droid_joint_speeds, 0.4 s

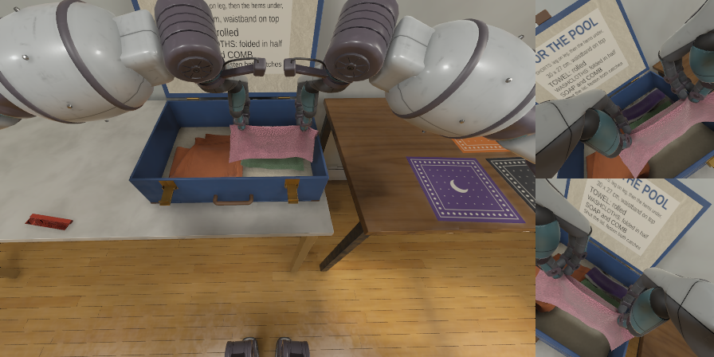R joints 95 47 -64 128 55 -95 69, 622 -98 282, -6 3 -100, 100 7 -6, 0, tips 23 49 152, 31 70 154, 7 67 152. L joints 106 47 -77 128 58 -88 76, 623 72 283, -5 -5 -100, -100 7 5, 0, tips 24 -51 152, 31 -72 154, 6 -69 153. Torso joints 473. Base. Head 0 54. Camera 192 0 624, 58 0 -81, 0 -100 0

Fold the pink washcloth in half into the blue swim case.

[-0.05, -0.01, -0.02, -0.16, 0.16, -0.01, -0.12, 1.00, 0.000, 0.000, 0.000, 0.000, 0.000, 0.000, 0.000, 0.000, 0.000, -0.09, -0.06, 0.00, -0.14, 0.15, 0.03, -0.03, 1.00, 0.000, 0.000, 0.000, 0.000, 0.000, 0.000, 0.000, 0.000, 0.000, 0.000, 0.000, 0.000, 0.000, 0.00, 0.00]
